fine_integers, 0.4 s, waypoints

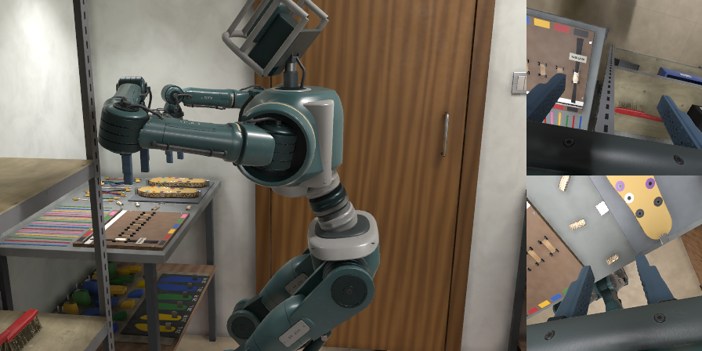R 439 -373 166, 0 0 -100, -34 -94 0, 51. L 405 81 231, 0 0 -100, 0 100 0, 110. Base. Camera -73 1378 582, 12 -96 -26, -99 -12 0
43871,-37330,16647,-30956,5343,19,5068,40547,8083,23101,5,31381,-10,11000,0,0,0

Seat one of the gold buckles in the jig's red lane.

45302,-36039,13223,-29080,11895,36,2668,40137,8133,23110,-1,31415,-2,11000,0,-1,0
